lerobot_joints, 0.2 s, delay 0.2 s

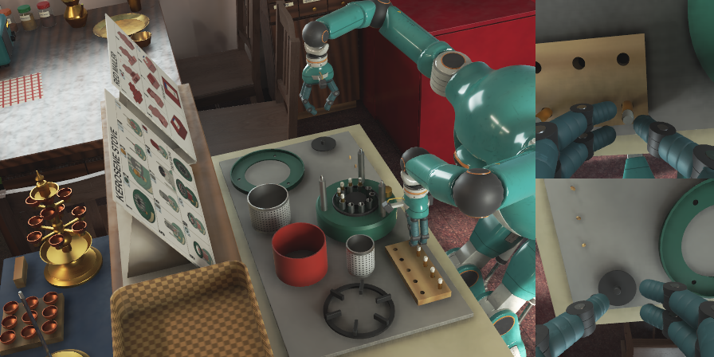R joints 115 104 -69 112 109 -98 41, 437 -377 200, 0 -1 -100, 100 -7 1, 25, tips 0 -22 146, 12 20 147, -12 20 147. L joints 134 62 -101 135 -84 67 -1, 354 105 60, -1 0 -100, -15 -99 0, 14, tips 0 16 146, 12 -15 146, -12 -15 146. Torso joints 356. Base. Camera 929 1283 1245, -15 -79 -60, -96 26 -11
{"right_j1.pos": 114.6, "right_j2.pos": 103.8, "right_j3.pos": -68.8, "right_j4.pos": 112.2, "right_j5.pos": 108.9, "right_j6.pos": -97.8, "right_j7.pos": 41.3, "right_grip.pos": 20, "right_thumb_x.pos": 0.0, "right_thumb_y.pos": -21.8, "right_thumb_z.pos": 145.7, "right_index_x.pos": 11.5, "right_index_y.pos": 20.3, "right_index_z.pos": 146.7, "right_middle_x.pos": -11.5, "right_middle_y.pos": 20.3, "right_middle_z.pos": 146.8, "left_j1.pos": 133.8, "left_j2.pos": 62.3, "left_j3.pos": -101.4, "left_j4.pos": 135.2, "left_j5.pos": -83.6, "left_j6.pos": 67.1, "left_j7.pos": -1.5, "left_grip.pos": 11, "left_thumb_x.pos": 0.0, "left_thumb_y.pos": 16.0, "left_thumb_z.pos": 145.6, "left_index_x.pos": 11.5, "left_index_y.pos": -14.8, "left_index_z.pos": 146.3, "left_middle_x.pos": -11.5, "left_middle_y.pos": -14.6, "left_middle_z.pos": 146.5, "t1.pos": 356.1, "forward.pos": 0.0, "left.pos": 0.0, "turn_left.pos": 0.0}

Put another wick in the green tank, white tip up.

{"right_j1.pos": 114.6, "right_j2.pos": 103.8, "right_j3.pos": -68.8, "right_j4.pos": 112.2, "right_j5.pos": 108.9, "right_j6.pos": -97.8, "right_j7.pos": 41.3, "right_grip.pos": 20, "right_thumb_x.pos": 0.0, "right_thumb_y.pos": -21.9, "right_thumb_z.pos": 145.6, "right_index_x.pos": 11.5, "right_index_y.pos": 20.1, "right_index_z.pos": 146.7, "right_middle_x.pos": -11.5, "right_middle_y.pos": 20.1, "right_middle_z.pos": 146.8, "left_j1.pos": 133.8, "left_j2.pos": 62.4, "left_j3.pos": -101.4, "left_j4.pos": 135.3, "left_j5.pos": -83.8, "left_j6.pos": 67.1, "left_j7.pos": -1.3, "left_grip.pos": 4, "left_thumb_x.pos": 0.0, "left_thumb_y.pos": 11.0, "left_thumb_z.pos": 145.6, "left_index_x.pos": 11.5, "left_index_y.pos": -10.8, "left_index_z.pos": 146.3, "left_middle_x.pos": -11.5, "left_middle_y.pos": -9.6, "left_middle_z.pos": 146.4, "t1.pos": 356.2, "forward.pos": 0.0, "left.pos": 0.1, "turn_left.pos": 0.0}
